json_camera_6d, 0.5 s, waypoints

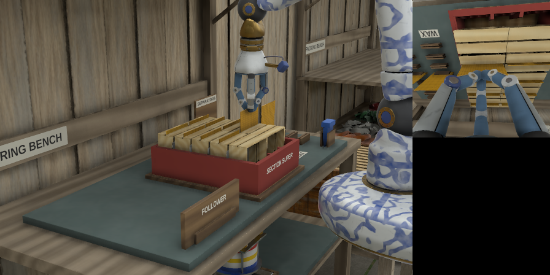R 116 -82 1461, 1 94 33, -90 15 -41, 0, tips 0 -7 147, 7 3 146, -8 5 147. Base. Camera 1373, -1 -96 -27
{"arm": {"position": [0.116, -0.082, 1.461], "rotation": [0.432, 0.292, -0.853, -0.902, 0.148, -0.406], "gripper": 0.000, "thumb": [0.000, -0.007, 0.147], "index": [0.007, 0.003, 0.146], "middle": [-0.008, 0.005, 0.147]}, "base": [0.000, 0.000, 0.000]}

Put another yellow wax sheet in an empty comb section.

{"arm": {"position": [0.117, -0.044, 1.472], "rotation": [0.432, 0.294, -0.852, -0.902, 0.146, -0.407], "gripper": 0.000, "thumb": [0.000, -0.006, 0.146], "index": [0.006, 0.003, 0.145], "middle": [-0.007, 0.003, 0.146]}, "base": [0.000, 0.000, 0.000]}
